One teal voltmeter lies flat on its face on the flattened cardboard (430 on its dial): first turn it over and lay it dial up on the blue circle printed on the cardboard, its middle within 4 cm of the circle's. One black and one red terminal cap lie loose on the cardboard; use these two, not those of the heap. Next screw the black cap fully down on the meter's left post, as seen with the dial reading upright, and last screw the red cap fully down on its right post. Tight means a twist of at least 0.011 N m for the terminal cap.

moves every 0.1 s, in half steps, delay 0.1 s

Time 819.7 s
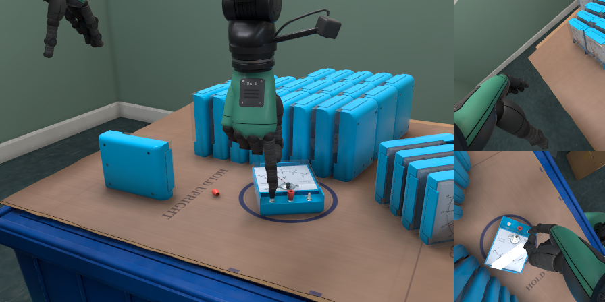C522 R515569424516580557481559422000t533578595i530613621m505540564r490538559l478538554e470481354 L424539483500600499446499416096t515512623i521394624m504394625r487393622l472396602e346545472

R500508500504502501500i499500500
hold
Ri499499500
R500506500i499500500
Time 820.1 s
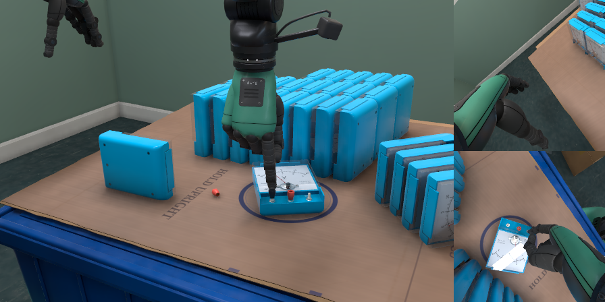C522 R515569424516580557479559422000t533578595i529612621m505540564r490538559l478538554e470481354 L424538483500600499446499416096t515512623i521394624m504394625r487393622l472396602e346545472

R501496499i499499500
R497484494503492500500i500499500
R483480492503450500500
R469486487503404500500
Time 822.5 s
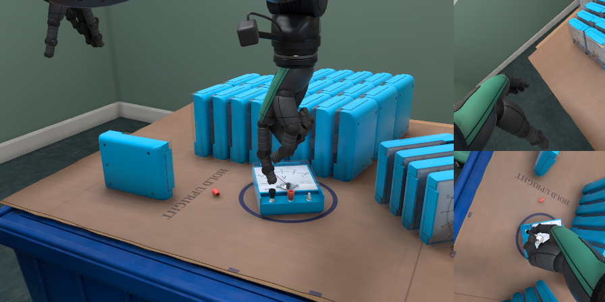C522 R527567409553580471431560539000t533578595i529610621m505540564r490538559l478538554e474493352 L424539483500600499446499416096t515512623i521394624m504394625r487393622l472396602e346545472

R490500543501374501500
R481500537501374501500
R473500532500374500500
R470500526500382500500
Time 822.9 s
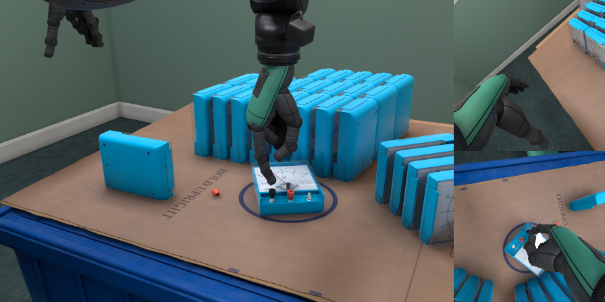C522 R524568420553580529430560462000t533578595i529610621m505540564r490538559l478538554e474495349 L424539483500600499446499416096t515512623i521394624m504394625r487393622l472396602e346545472

R479498516500424500500
R492498506500470500500
hold
R500500500
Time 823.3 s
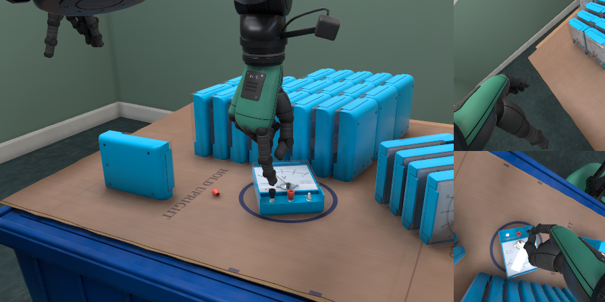C522 R520567423541579545447561441000t533578595i529610621m505540564r490538559l478538554e474495348 L424539483500600499446499416096t515512623i521394624m504394625r487393622l472396602e346545472

hold
hold
R500510503
R504518501500508500500
R517514491500550500500
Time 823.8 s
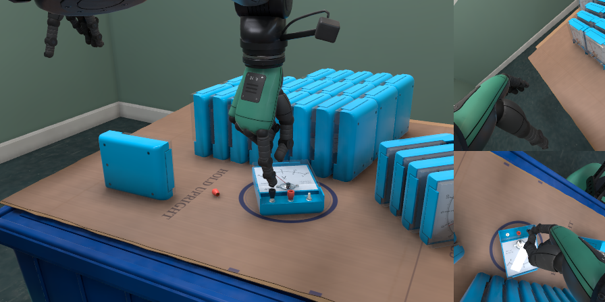C522 R521569423542580544445561442000t533578595i529609621m505540564r490538559l478538554e474495349 L424539483500600499446499416096t515512623i521394624m504394625r487393622l472396602e346545471

R528506477500594500500
R530506468500620500500
R526506461501626499500
R516506454501628499500
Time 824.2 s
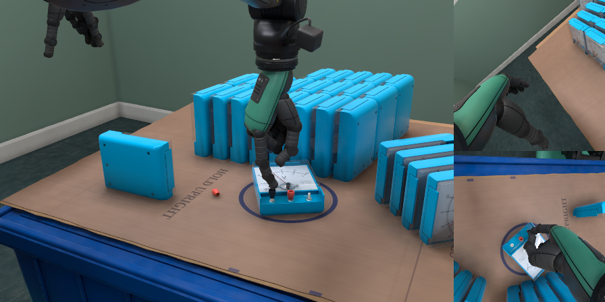C522 R527570416560580504420560495000t533578595i529608622m505540564r490538559l478538554e474494353 L424539483500600499446499416096t515512623i521394624m504394625r487393622l472396602e346545471

R507504452500628497500
R497504453500628497500
R488504455500628497500i500503499
R476504458499628499500i500504499
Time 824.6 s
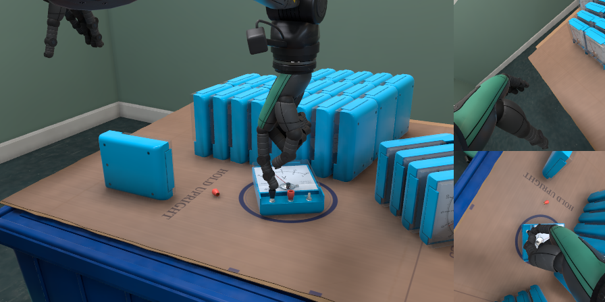C522 R525570404535581452453559565000t533578595i529607622m505540564r490538559l478538554e474494350 L424539483500600499446499416096t515512623i521394624m504394625r487393622l472396602e346545472

R468504464499628499500
R463504473499628499500i500504499
R457504481499628499500i501505498
R455506493497628500500e492496468
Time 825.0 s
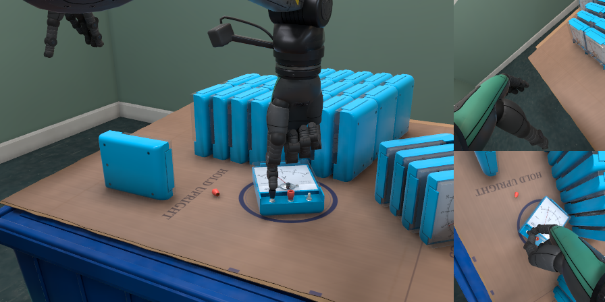C522 R517570399491581442512558580000t533578595i528609622m505540564r490538559l478538554e473494342 L424539483500600499446499416096t515512623i521394624m504394625r487393622l472396602e346545471

R455506501497628500500
R456506511497628500500i500504499
R458506521496628502500i500504499
R464506529496628502500
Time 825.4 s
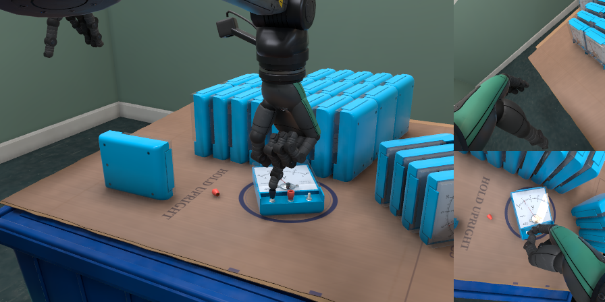C522 R506570403449581472570558541000t533578595i529610622m505540564r490538559l478538554e471494336 L424538482500600499446499416096t515512623i521394624m504394625r487393622l472396602e346545472

R473506535497628503500i501504498
R483506539497628503500i501504498
R493506543499628504500
R503508544499626504500i500502499
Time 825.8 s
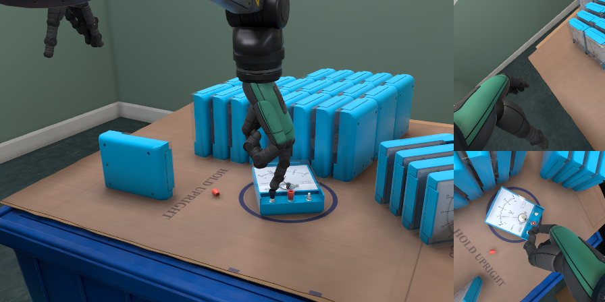C522 R503569414448580529572559464000t533578595i529612621m505540564r490538559l478538554e470491336 L424538482500600499446499416096t515512623i521394624m504394625r487393622l472396602e346545471

R510508542499626504500e500462547
R519508538499628504500
R529508533500628503500i500500501
R537508525503628503500
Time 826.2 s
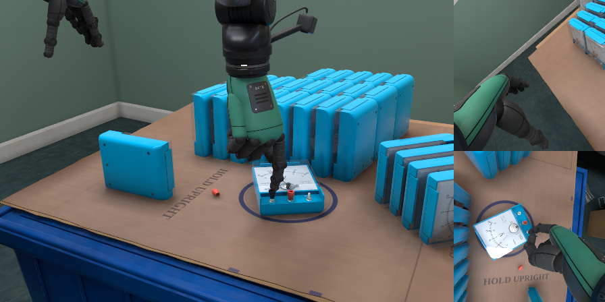C522 R508569422483581557525559424000t533578595i530613620m505540564r490538559l478538554e470483346 L424539482500600499446499416096t515512623i521394624m504394625r487393622l472396602e346545472

R537508516503620503500i499499500
R526508508503578503500i499498500
R510508504503532503500
hold
